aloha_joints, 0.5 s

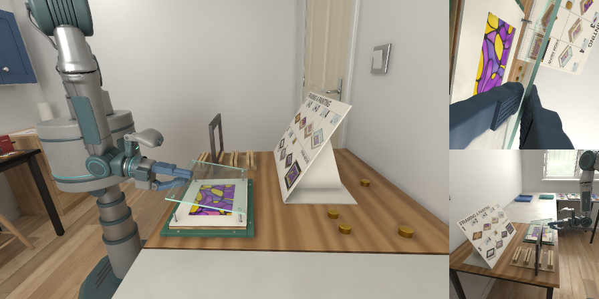R joints 52 69 124 130 86 -100, 489 -275 92, 98 0 -22, 22 0 98, 3. Torso joints 269. Base. Camera 677 -810 352, -13 94 -32, 99 11 -8
[0.906, 1.209, 2.159, 2.262, 1.494, -1.751, 0.04, 0.269, 0.000, 0.000, 0.000]

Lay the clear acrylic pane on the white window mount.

[0.908, 1.253, 2.133, 2.260, 1.509, -1.766, 0.00, 0.269, 0.000, 0.000, 0.000]
